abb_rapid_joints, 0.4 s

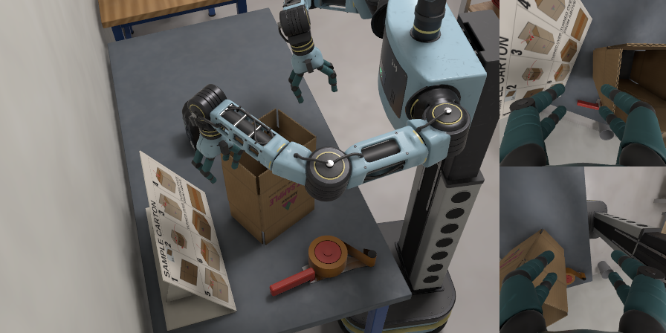R joints 65 51 -57 135 103 -103 -97, 282 -123 1121, -23 16 -96, -97 -5 22, 79, tips 19 -48 131, 19 48 131, -19 48 132, -19 -48 131. L joints 86 21 -74 68 81 -102 78, 569 114 1122, 0 0 -100, -84 -54 0, 49, tips 19 33 131, 19 -33 131, -19 -33 131, -19 33 131. Torso joints 808. Base. Camera 505 1008 2192, -1 -64 -77, -99 10 -7
T_ROB_R: MoveAbsJ [65.1,50.5,-56.9,135.4,103.0,-103.1,-97.4], vmax, fine, tool0;
T_ROB_R: g_MoveTo 79.2;
T_ROB_R: Set_thumb [18.6,-47.7,131.2];
T_ROB_R: Set_index [18.6,47.7,131.1];
T_ROB_R: Set_middle [-18.6,47.8,131.5];
T_ROB_R: Set_ring [-18.6,-48.2,131.5];
T_ROB_L: MoveAbsJ [86.2,20.7,-74.3,67.5,80.8,-101.8,78.2], vmax, fine, tool0;
T_ROB_L: g_MoveTo 49.2;
T_ROB_L: Set_thumb [18.6,32.7,130.7];
T_ROB_L: Set_index [18.6,-32.7,131.3];
T_ROB_L: Set_middle [-18.6,-33.0,130.8];
T_ROB_L: Set_ring [-18.6,32.9,130.8];
Set_torso [808.2];
Set_base [0.0,0.0,0.0];

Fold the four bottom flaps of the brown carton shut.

T_ROB_R: MoveAbsJ [82.5,33.5,-73.8,134.2,94.5,-102.8,-111.3], vmax, fine, tool0;
T_ROB_R: g_MoveTo 79.4;
T_ROB_R: Set_thumb [18.6,-47.9,131.1];
T_ROB_R: Set_index [18.6,47.9,131.1];
T_ROB_R: Set_middle [-18.6,48.1,131.5];
T_ROB_R: Set_ring [-18.6,-48.5,131.4];
T_ROB_L: MoveAbsJ [86.1,20.7,-74.3,67.7,80.8,-101.7,78.2], vmax, fine, tool0;
T_ROB_L: g_MoveTo 49.4;
T_ROB_L: Set_thumb [18.6,32.9,130.8];
T_ROB_L: Set_index [18.6,-32.7,130.8];
T_ROB_L: Set_middle [-18.6,-33.3,130.8];
T_ROB_L: Set_ring [-18.6,33.5,130.9];
Set_torso [809.2];
Set_base [-0.1,-0.1,0.0];
